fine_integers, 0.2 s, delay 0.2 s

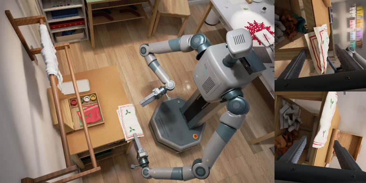R 474 -94 35, 91 18 -38, 37 7 93, 79. L 613 130 4, -2 -98 -18, -1 -18 98, 83. Base. Camera 898 434 1448, -26 -40 -88, -93 34 13
47428,-9391,3464,13653,16556,11169,7948,61304,12966,379,17480,-171,-107,8258,0,0,0

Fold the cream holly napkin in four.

47429,-9362,3461,13653,16558,11167,7948,61300,12459,588,17481,-169,-97,7458,13,1,0
